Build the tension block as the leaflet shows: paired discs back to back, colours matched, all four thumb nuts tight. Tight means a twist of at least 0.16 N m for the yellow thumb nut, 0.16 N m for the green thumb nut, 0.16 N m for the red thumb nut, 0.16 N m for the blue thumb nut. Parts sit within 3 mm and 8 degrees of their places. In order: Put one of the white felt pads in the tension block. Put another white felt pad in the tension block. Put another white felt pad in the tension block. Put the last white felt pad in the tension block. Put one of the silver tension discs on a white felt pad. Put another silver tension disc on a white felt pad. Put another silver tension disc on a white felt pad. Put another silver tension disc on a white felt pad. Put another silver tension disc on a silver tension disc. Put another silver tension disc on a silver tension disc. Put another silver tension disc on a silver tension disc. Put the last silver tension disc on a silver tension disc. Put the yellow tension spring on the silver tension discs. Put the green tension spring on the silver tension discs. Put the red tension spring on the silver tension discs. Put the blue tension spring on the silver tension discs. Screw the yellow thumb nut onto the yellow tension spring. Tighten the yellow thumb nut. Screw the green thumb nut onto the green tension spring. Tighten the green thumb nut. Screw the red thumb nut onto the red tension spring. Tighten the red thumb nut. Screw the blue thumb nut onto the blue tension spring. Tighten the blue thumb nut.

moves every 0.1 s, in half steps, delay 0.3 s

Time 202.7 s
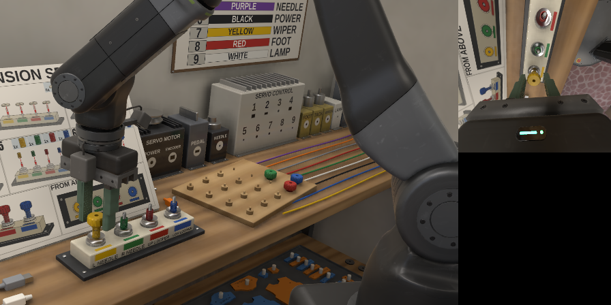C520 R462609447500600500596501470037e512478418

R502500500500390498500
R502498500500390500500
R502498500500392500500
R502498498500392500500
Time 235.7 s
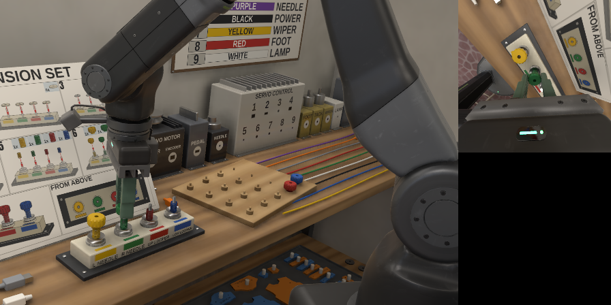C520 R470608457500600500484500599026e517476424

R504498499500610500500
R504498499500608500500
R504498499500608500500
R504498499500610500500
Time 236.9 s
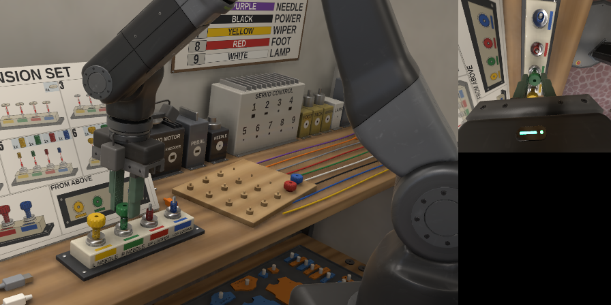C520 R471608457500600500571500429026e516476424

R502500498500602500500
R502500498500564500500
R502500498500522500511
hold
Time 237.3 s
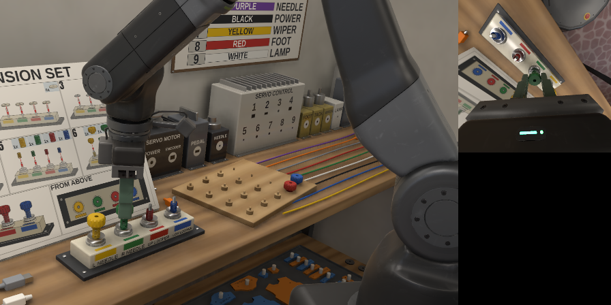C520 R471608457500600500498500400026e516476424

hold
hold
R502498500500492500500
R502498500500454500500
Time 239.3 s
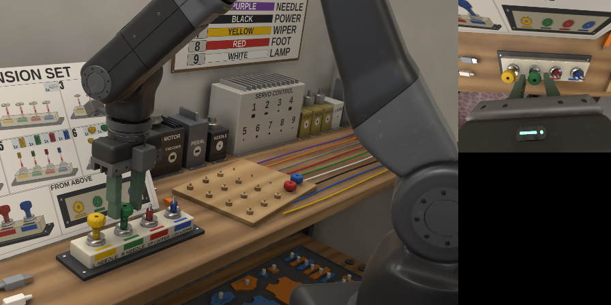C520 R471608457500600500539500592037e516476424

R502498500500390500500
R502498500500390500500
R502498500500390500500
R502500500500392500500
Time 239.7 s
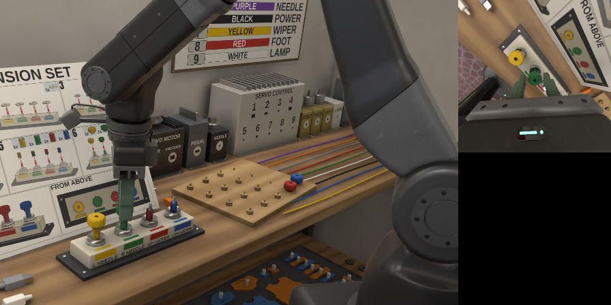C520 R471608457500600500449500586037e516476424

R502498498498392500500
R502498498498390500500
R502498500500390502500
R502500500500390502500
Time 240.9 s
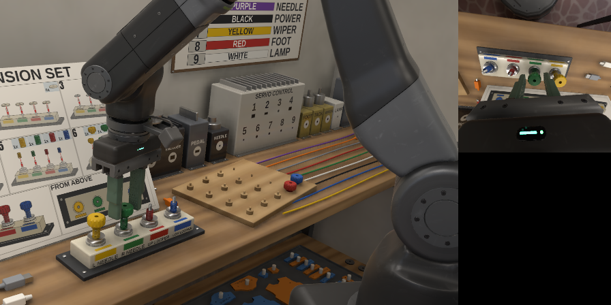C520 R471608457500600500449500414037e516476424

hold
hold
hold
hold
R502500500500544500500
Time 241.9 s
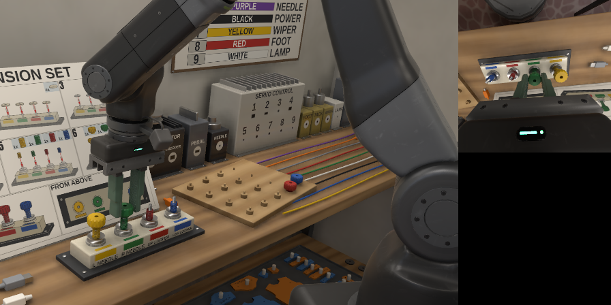C520 R471608456500600500418500443027e516476424

R502500500500602498500
R504500501500602498500
R504500501500602500500
R504500501500602500500
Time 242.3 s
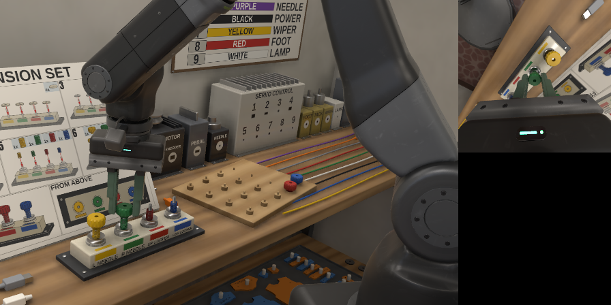C520 R471608456500600500401500517027e516476424

R504500501500602498500
R504500501500604498500
R504500499500604500500
R504500499500602500500
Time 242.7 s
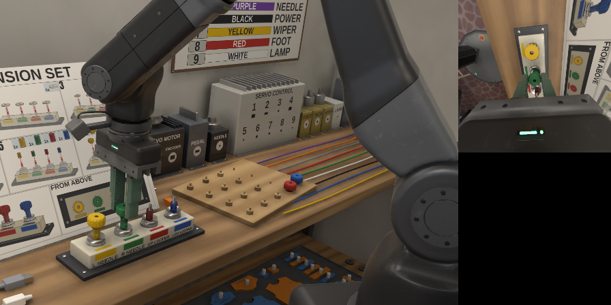C520 R470608457500600500442500581027e516476424

R504500499500602500500
R504500499500602500500
R504500499498602500500
R504500499498602500500
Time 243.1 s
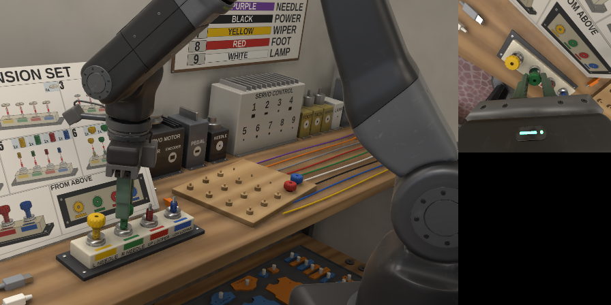C520 R470608457500600500517500599027e516476424

R504500499500602500500
R505500497500602500500
R505500497498602500500
R505500497498602500500
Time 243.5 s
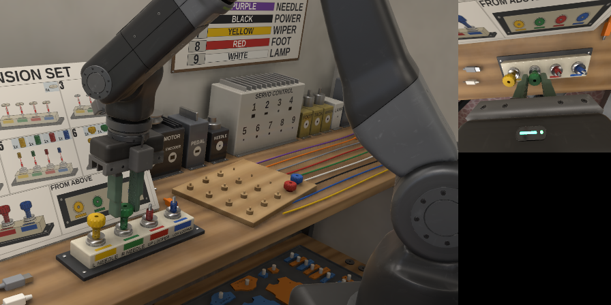C520 R470608457500600500581500558027e516476424

R505500497500602500500
R503500496500604500500
R503500496500604500500
R503500496500602500500
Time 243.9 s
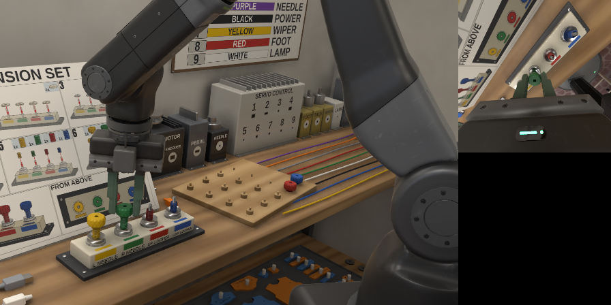C520 R471608457500600500599500484027e516476424

R502500498500602500500
R502500498500602500500
R502500498500602500500
R502500498500594500500
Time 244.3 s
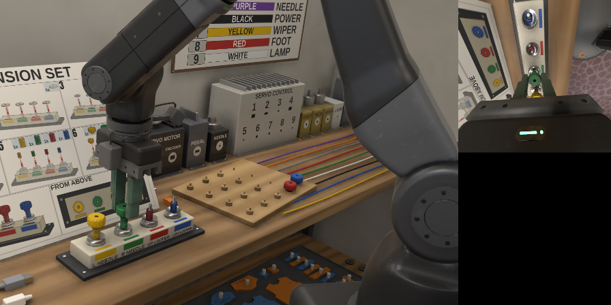C520 R471608457500600500559500419027e516476424

R502500498500558500500
R502500498500520500510
R502500498500504500500
hold
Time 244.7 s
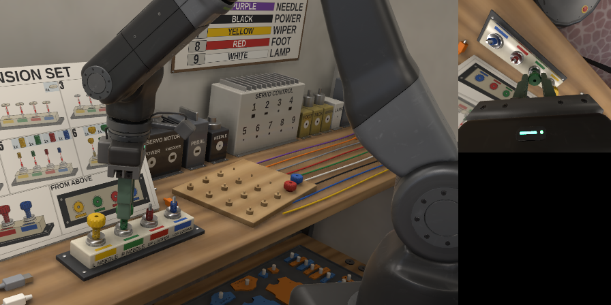C520 R471608457500600500492500400027e516476424

hold
R500500500
hold
R502498500500492500500
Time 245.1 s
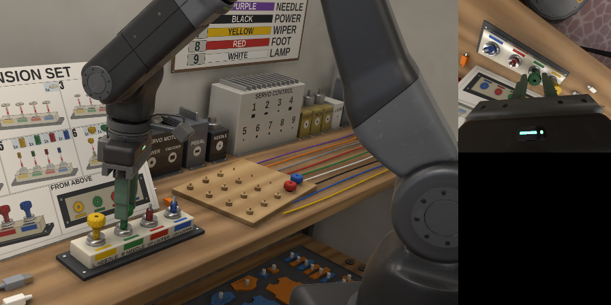C520 R471609456500600500487500401037e516476424

R502498500500454500500
R502498500500412502500
R502498498500394502500
R502498498500392500500
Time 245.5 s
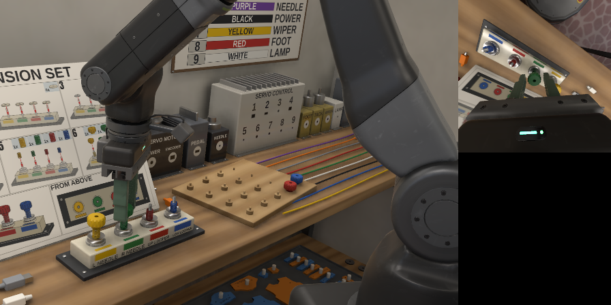C520 R471609457500600500503500400037e516476424

R502500500500390500500
R502500500500390500500
R502498500500390500500
R502498498500390500500
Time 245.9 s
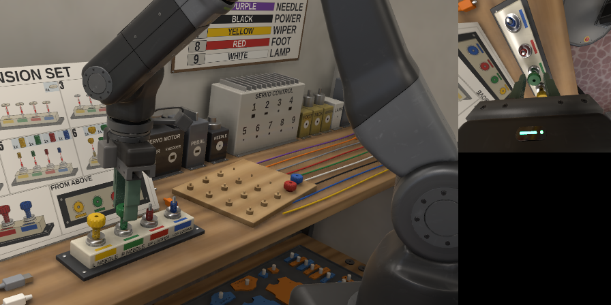C520 R471609456500600500568500426037e516476424

R502500500500392500500
R502500500500392500500
R502498500500390500500
R502498498500390500500
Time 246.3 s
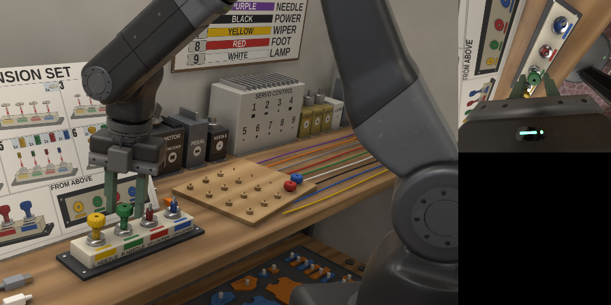C520 R471609457500600500600500501037e516476424

R502498498500390500500
R502498500500390500500
R502500500500390500500
R502500500500392500500
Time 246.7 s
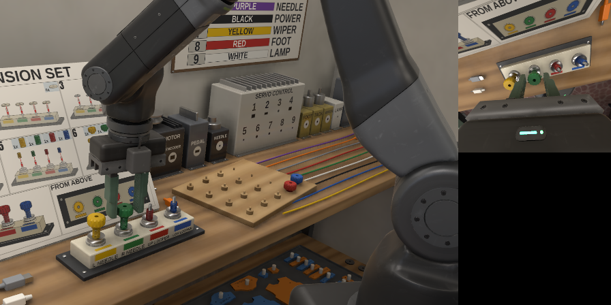C520 R471609457500600500558500582037e516476424

R502498498500392500500
R502498500500390500500
R502498500500390500500
R500500500500390500500
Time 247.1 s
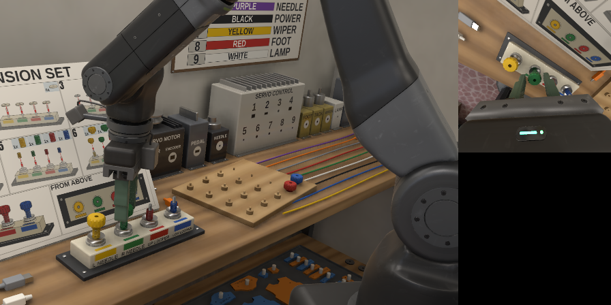C520 R471609457500600500489500599037e516476424

R500500498500390500500
R502498498500392500500
R502498500500392500500
R502498500500390500500
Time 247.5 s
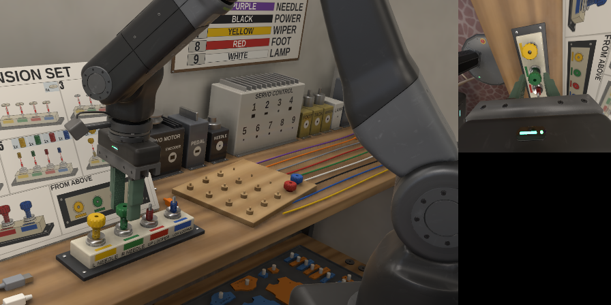C520 R471609457500600500418500558037e516476424

R502498500500390502500
R502498500500390502500
R502500500500390500500
R502500498500398500500
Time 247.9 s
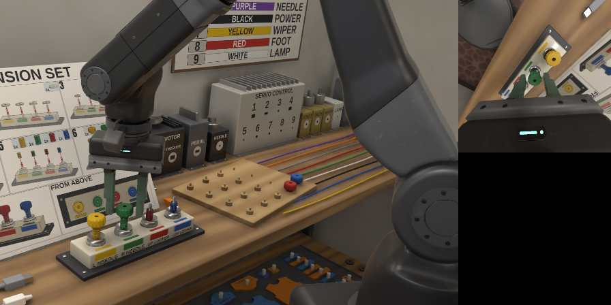C520 R471609457500600500402500478037e516476424

R502498498500438500500
R502498500500480500500
hold
R502500500500500500476
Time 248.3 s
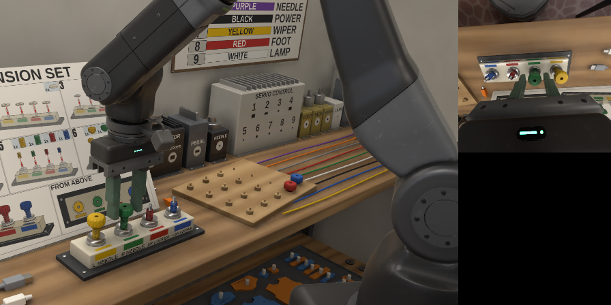C520 R471609457500600500447500415037e516476424

R502498498
hold
hold
hold
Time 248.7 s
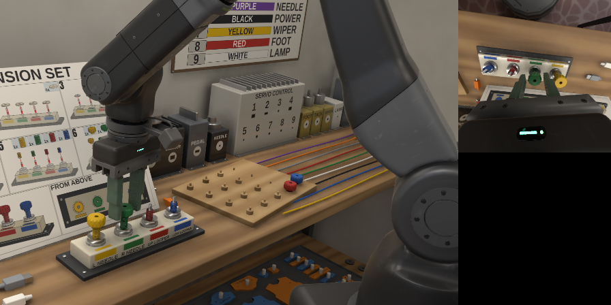C520 R471609457500600500448500414037e516476424

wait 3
R502500500500546500500
R502500500500594500500
R502500500500608500500
R502500500500608500500
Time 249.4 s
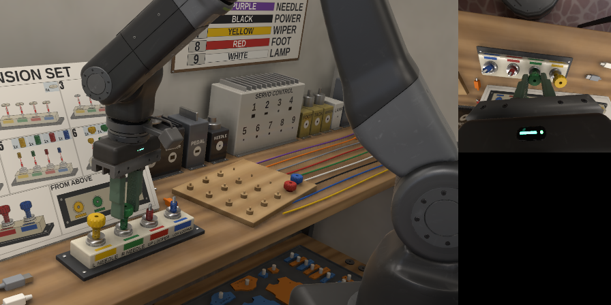C520 R471609457500600500444500417026e516476424

R502500500500610500500
R502500500500610500500
R502500500500610500500
R504500501500610500500
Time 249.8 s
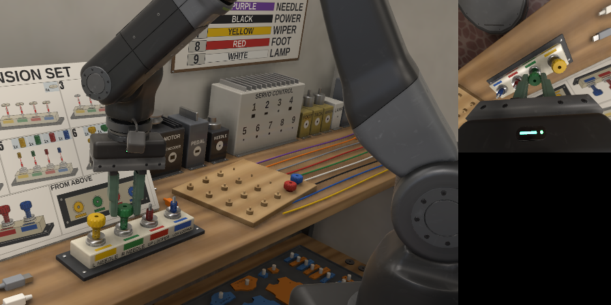C520 R471609456500600500401500484026e516476424

R504500501500608500500
R504500501500608500500
R504500501500610498500
R504500499500610498500
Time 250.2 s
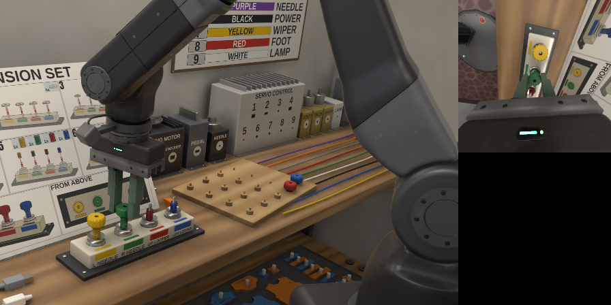C520 R470609457500600500429500570026e516476424

R504500499500610498500
R504500499500610498500
R504500499500608498500
R504500499500608498500
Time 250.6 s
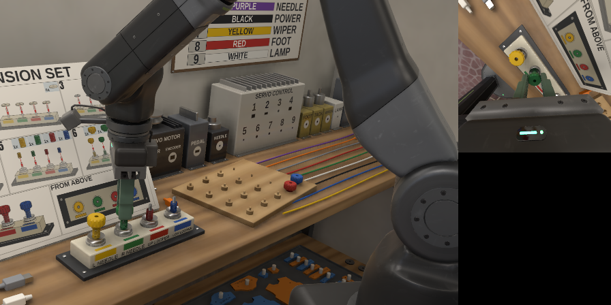C520 R470609457500600500495500600026e516476424

R504500499500610498500
R504500499500610498500
R504500499500610498500
R505500497500610498500
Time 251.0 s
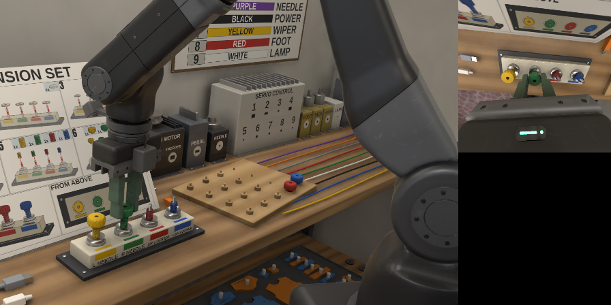C520 R470609457499600500570500571026e516476424

R505500497498608498500
R503500496498608500500
R503500496498610500500
R502500498498610500500
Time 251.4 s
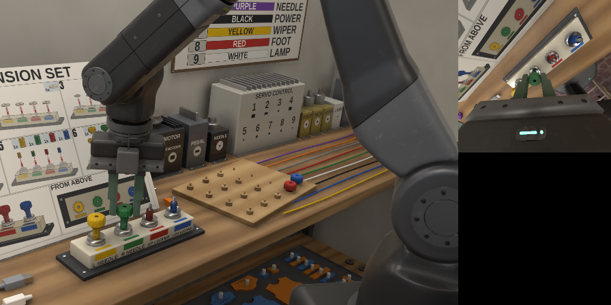C520 R471609457500600501600500495026e516476424

R502500498498610500500
R502500498498610500500
R502500498498608500500
R502500498498602500500
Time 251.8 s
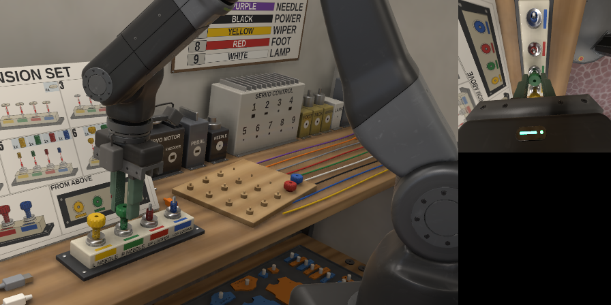C520 R471609457500600501555501416026e516476424

R502500498498564500500
R502500498500522500511
hold
hold
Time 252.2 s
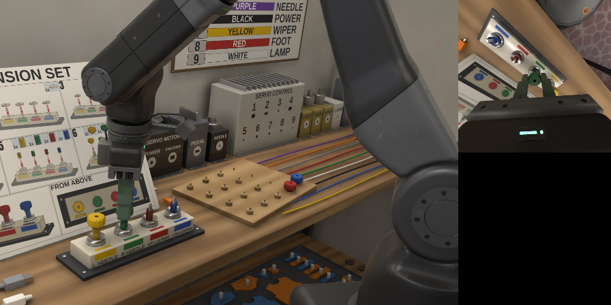C520 R471609457500600500492501400026e516476424

hold
R500498500500492502500
R500498500500452502500
R502498500500412500500
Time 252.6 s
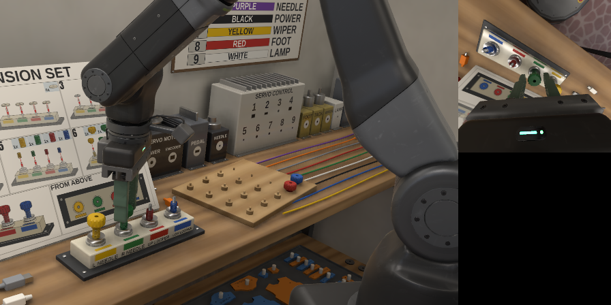C520 R471609457500600500488500401037e516476424

R502498500500394500500
R502500498500390500500
R502500498500390500500
R502498500500392500500
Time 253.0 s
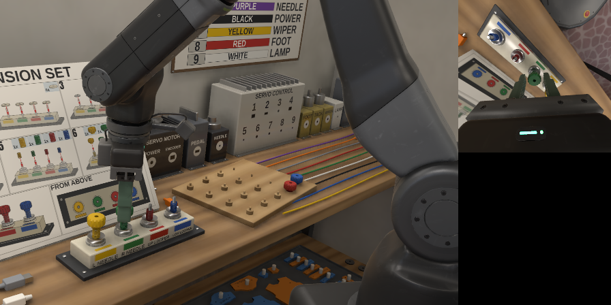C520 R471609457500600500533500406037e516476424

R502498500500392500500
R502498500500390500500
R502500498500390500500
R502500500500390500500
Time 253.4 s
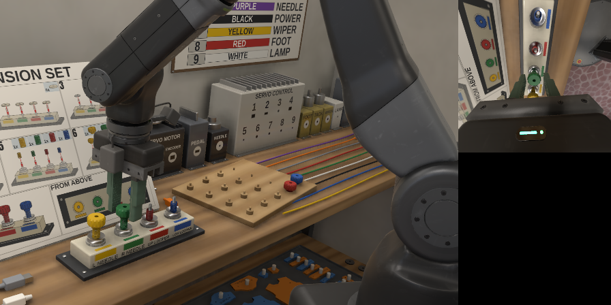C520 R471609457500600500592500461037e516476424

R502498500500390500500
R502498500500392500500
R502498498500392500500
R502500498500390500500
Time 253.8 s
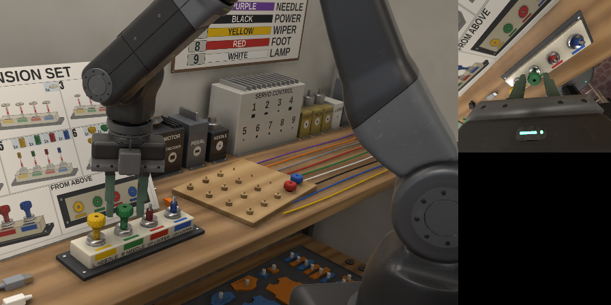C520 R471609457500600500590500543037e516476424

R502498500500390500500
R502498500500390500500
R502498500500390500500
R502500498500390500500
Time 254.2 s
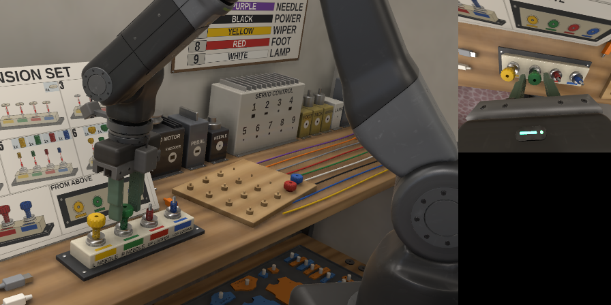C520 R471609457500600500529500596037e516476424

R502500500500392500500
R502498500500392500500
R502498500500390500500
R500498498500390502500
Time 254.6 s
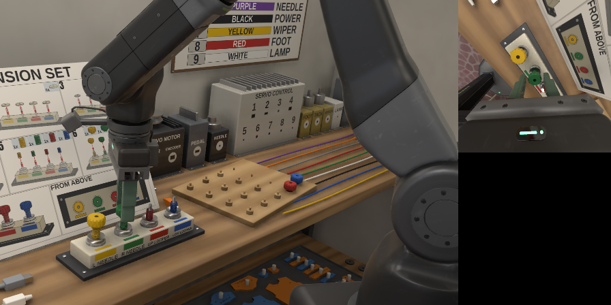C520 R471609457500600500440500580037e516476424

R500498498500390502500
R502498500500390500500
R502500500500390500500
R502500500500392502500
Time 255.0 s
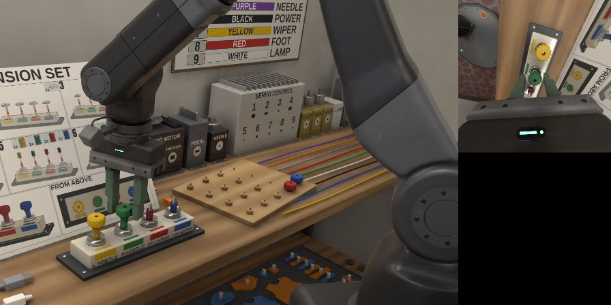C520 R471609456500600500402500519037e516476424

R502498500500392502500
R502498500500398500500
R502498498500436500500
hold
